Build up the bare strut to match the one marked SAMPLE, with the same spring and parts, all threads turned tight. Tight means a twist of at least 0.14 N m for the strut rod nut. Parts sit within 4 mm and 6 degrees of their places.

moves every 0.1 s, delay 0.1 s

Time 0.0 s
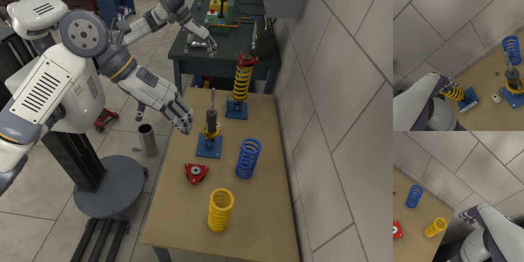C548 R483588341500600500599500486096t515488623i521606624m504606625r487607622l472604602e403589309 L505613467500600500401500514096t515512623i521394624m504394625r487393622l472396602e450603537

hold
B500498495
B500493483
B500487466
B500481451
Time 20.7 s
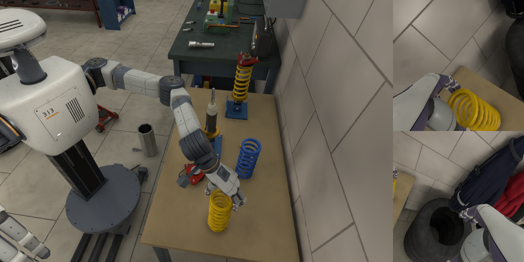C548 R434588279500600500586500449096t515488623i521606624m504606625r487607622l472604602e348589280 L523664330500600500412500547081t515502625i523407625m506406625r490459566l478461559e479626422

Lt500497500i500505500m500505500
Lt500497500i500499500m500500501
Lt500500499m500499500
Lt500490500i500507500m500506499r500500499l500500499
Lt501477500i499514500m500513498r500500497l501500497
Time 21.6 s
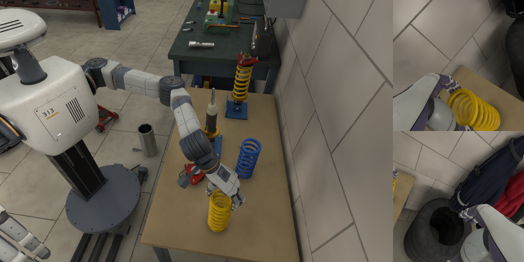C548 R434588278500600500586500449096t515488623i521606624m504606625r487607622l472604602e348589280 L523664330499600500412499547069t516496625i524412625m506413625r490459562l479460556e479626421

L501457519499502499500r500500497l500500498
L501447528499504499500
L502443534500505500500i498518499r500499497l500499498
L502444536500506500500
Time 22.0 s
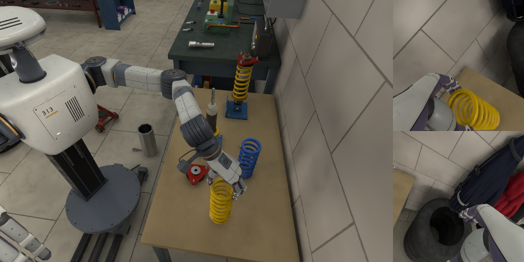C548 R434588278500600500586500449096t515488623i521606624m504606625r487607622l472604602e347588279 L523653336500600500413500549068t516496625i525413625m506414625r490459559l479460554e481621428

L501447537500506500500e504478531
L501447538500506500500m500515497r499499499l500499498e502478531
L500447538500505500500e500479529
L499448539500505500500e499480528
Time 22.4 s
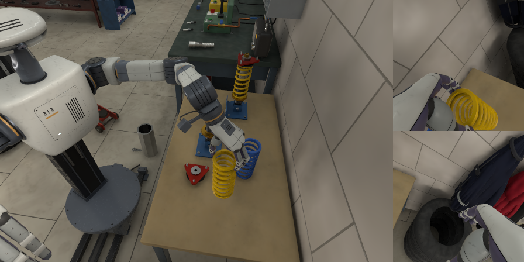C548 R434588278500600500586500449096t515488623i521606624m504606625r487607622l472604602e347589280 L525633350500600500417500555068t515496625i525413625m506414625r490458557l478459552e483613440

L499449540500506500500e498481528
L499450541501506500500e497481525
L498451541500506500500e496481524
L498452542500506500500e495482524
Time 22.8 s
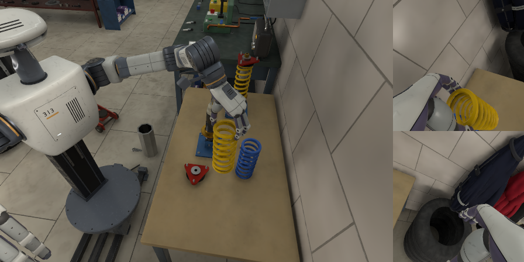C548 R434588278500600500586500449096t515488623i521606624m504606625r487607622l472604602e347589280 L525615365500600500421500561068t515496625i525413625m506414625r490458557l478458551e482606450

L497453543500506500500e494484523
L497454544501505500500e493483520
L496455545501505500500e492483520
L495456546500506500500e492483520
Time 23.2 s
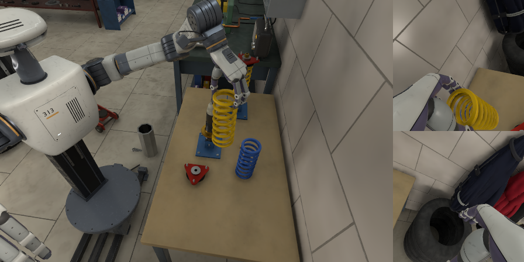C548 R434588278500600500586500449096t515488623i521606624m504606625r487607622l472604602e347589280 L524599381500600500426500567068t515496625i525413625m506414625r490458557l478458551e480600459

L495456547500506500500e491484519
L494459548500506500500e490485518
L493462549500505500500e490485518
L492466551500506500500e489488521
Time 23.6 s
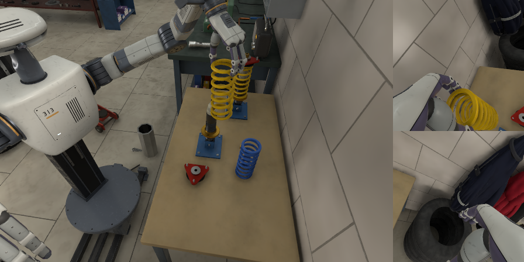C548 R434588279500600500586500449096t515488623i521606624m504606625r487607622l472604602e347589280 L522584399500600500431500573068t515496625i525413625m506414625r490458557l478458551e477594466

L492473551501505500500
L492482545501505500500
L493491535501504500500
L495496521
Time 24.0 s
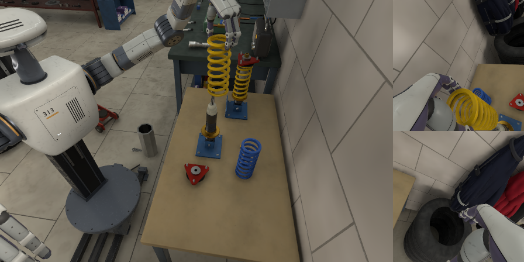C548 R434588279500600500586500449096t515488623i521606624m504606625r487607622l472604602e347589280 L520574418500600500437500577068t515496625i525413625m506414625r490458557l478458551e474591474

L497497509
L498497502
hold
hold
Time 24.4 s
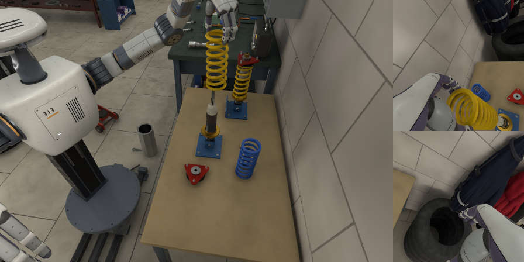C548 R434588279500600500586500449096t515488623i521606624m504606625r487607622l472604602e347589280 L519574424500600500438500579068t515496625i525413625m506414625r490458557l478458551e473592478

hold
hold
L498496499i497519498r500499499
L497495499
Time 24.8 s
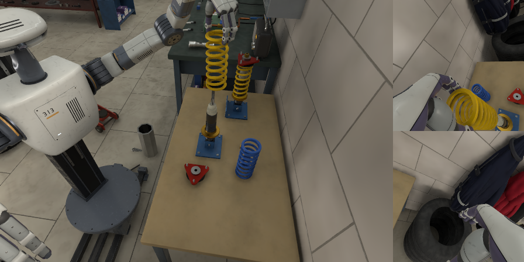C548 R434588279500600500586500449096t515488623i521606624m504606625r487607622l472604602e347589280 L519574424500600500438500579068t515496625i525413625m506414625r490458557l478458551e473592478

hold
hold
hold
hold
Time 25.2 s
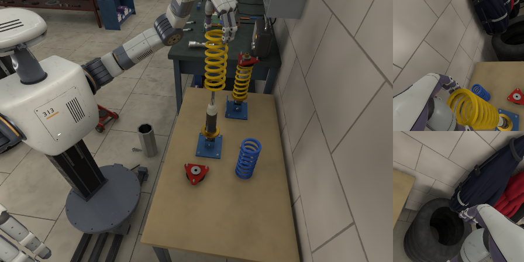C548 R434588279500600500586500449096t515488623i521606624m504606625r487607622l472604602e347589280 L518574424500600500438500579068t515496625i524413625m506414625r490457556l478458550e473592478

L500506499502500501500e498501504
L500516497503500503500e498504508
L500528498503500503500e499513515
L499533499
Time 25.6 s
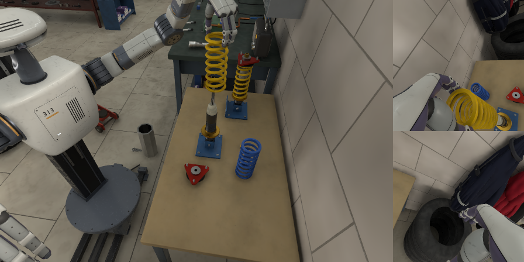C548 R434588278500600500586500449096t515488623i521606624m504606625r487607622l472604602e347589280 L519577423498600502438497579068t515496625i524413625m506415625r490457556l478458550e473592479

L499540500
L499543500
L499545501
L499544501
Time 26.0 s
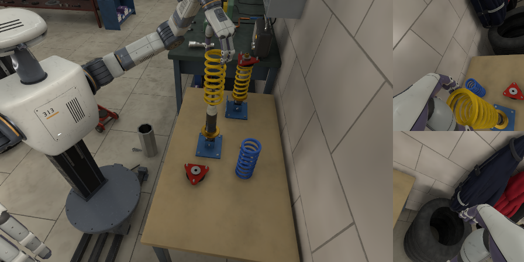C548 R434588279500600500586500449096t515488623i521606624m504606625r487607622l472604602e347589280 L519593423497600504438495579067t515496625i524413625m506415625r490457556l478458550e474602487

L498545500
L498545500
L499545500
L499544500
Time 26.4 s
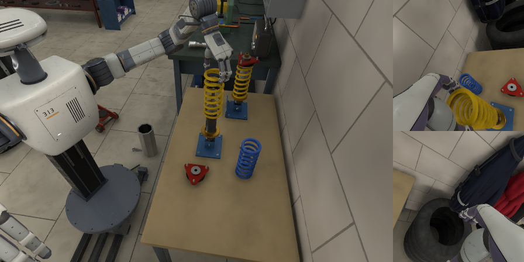C548 R434588279500600500586500449096t515488623i521606624m504606625r487607622l472604602e347589280 L519612423497600504438495579067t515496625i524413625m506415625r490457556l478458550e472612495

L499540500
L499535500
L499525500
L498516500
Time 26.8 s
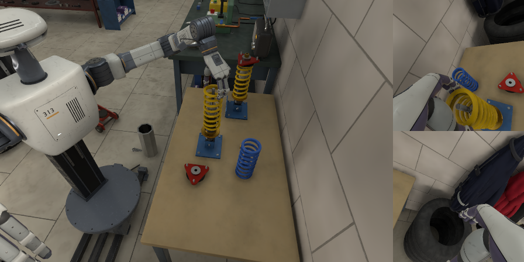C548 R434588279500600500586500449096t515488623i521606624m504606625r487607622l472604602e347589280 L519629423497600504438495579067t515496625i524413625m506415625r490457556l478458550e469620502

L499510500
L499508500
L499505500
hold
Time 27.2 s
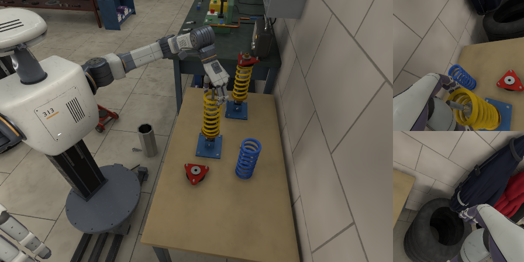C548 R434588279500600500586500449096t515488623i521606624m504606625r487607622l472604602e347589280 L519636423497600504438495579067t515496625i524413625m506415625r490457556l478458550e467622504

L499498500
hold
hold
L499501500t501482499i499509500m501507499
Lt500501500i500500501m500501500
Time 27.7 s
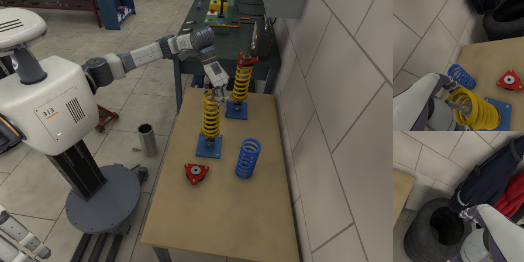C548 R434588279500600500586500449096t515488623i521606624m504606625r487607622l472604602e347589280 L519636423497600504438495579067t515496625i523414625m506415625r490457556l478458550e467622504

Lt500502500i500498500m500498500
Lt500504500i500496500m500496500
Lt500509500i500488500m500486500r500501502l500501501
Lt500508500i500489500m500485500r500503503l501502505
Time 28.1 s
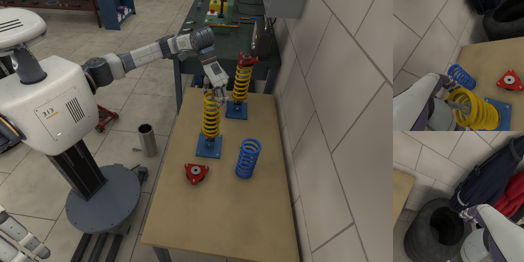C548 R434588278500600500586500449096t515488623i521606624m504606625r487607622l472604602e347589280 L518636423497600504438495579076t515500625i524409625m506411625r490457556l478458550e467622504

Lt500503500i500494500m500491500r500502506l500501504
Lm500499500r500501504l501502504
Lt500499500i500501500l500501504
Lr500500502l501501504
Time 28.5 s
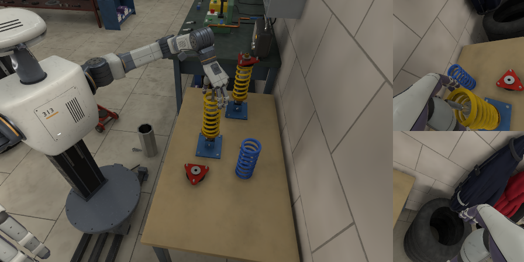C548 R434588278500600500586500449096t515488623i521606624m504606625r487607622l472604602e347589280 L518636423497600503438495579091t515506625i524400625m506400625r490460562l479461556e467622504

Lr500500502l500500503
Lr500500502
Lr500500502
Lr500500502
hold
L501500500r500500501
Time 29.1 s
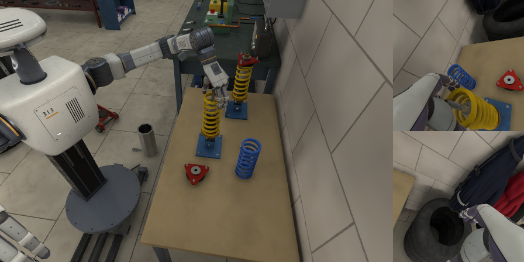C548 R434588278500600500586500449096t515488623i521606624m504606625r487607622l472604602e347589280 L518636423497600504438495579091t515506625i524401625m506400626r490460565l478461559e467622504

hold
hold
hold
L501489499t500495500i500506500m500505500
L501476499t500489500i500512500m500511500
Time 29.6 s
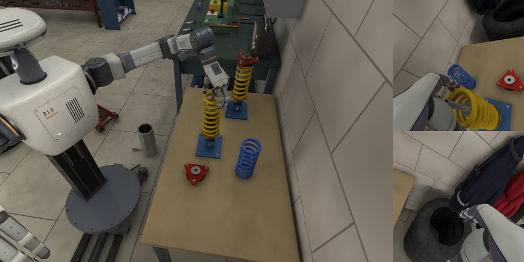C548 R434588279500600500586500449096t515488623i521606624m504606625r487607622l472604602e347589280 L519636423497600504438495579090t515505625i524401625m506400626r490460566l478461559e467622504

L501460498t500490500i500512500m500511500e508485487
L498456495t500491500i500512500m500512500
L490474480500496500500t500491500i500505500m500505500
L481503464500492500500t500497500i500504500m500505500
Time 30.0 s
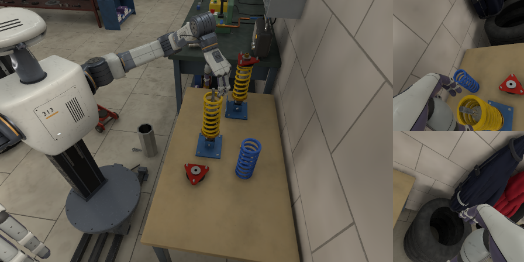C548 R434588279500600500586500449096t515488623i521606624m504606625r487607622l472604602e347589280 L519622422497600503438496578062t515493625i524417625m506415626r490460566l478461559e470618500

L477526455500489499500t500498500m500503500
L479534455500487499500t500502500i500501500m500501500
L482538458499486499500t500493499i500504500m500503499r500500499l501500499
L483541460499486499500t500497500i500501500m500501500r500500501l501500500e510506481
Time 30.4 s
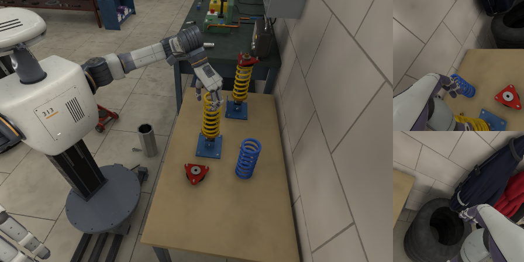C548 R434588278500600500586500449096t515488623i521606624m504606625r487607622l472604602e347589280 L511631406497600503427496568057t515490625i524419625m506418626r490460566l478461559e474618494

L485545463499486499500t500494499i500504499m500505499r500500499e510507479
L487547466499486499500t500501500i500498500m501500500r500500501e510509478
L488551470499486499500i500498500
L489553473499486499500
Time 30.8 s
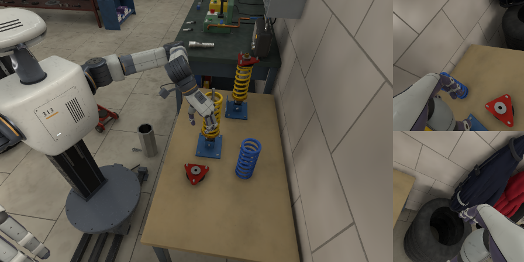C548 R434588278500600500586500449096t515488623i521606624m504606625r487607622l472604602e347589280 L505648392498600502415498553050t515485624i524421625m506421625r490460566l479461559e478621486

L492554477499486499500m500499500
L494556481499486499500
L495556486500486499500
L496553491500487499500e503521484
